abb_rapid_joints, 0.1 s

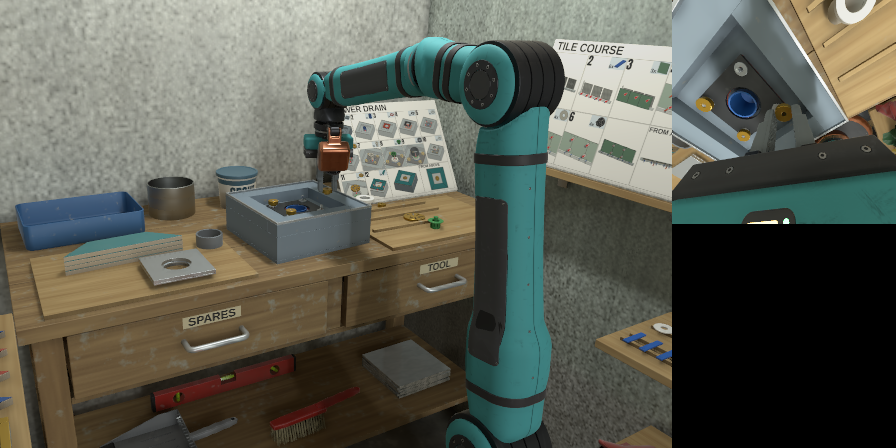R joints 3 3 100 0 77 -160, 683 -32 129, 0 -1 -100, -39 -92 1, 22. Camera -466 682 517, 79 -51 -34, -53 -85 3
MoveAbsJ [2.8,2.9,99.8,-0.5,77.2,-159.6], vmax, fine, tool0;
g_MoveTo 22.3;

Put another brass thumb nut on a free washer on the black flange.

MoveAbsJ [1.2,2.2,100.9,0.0,76.5,-163.2], vmax, fine, tool0;
g_MoveTo 13.3;
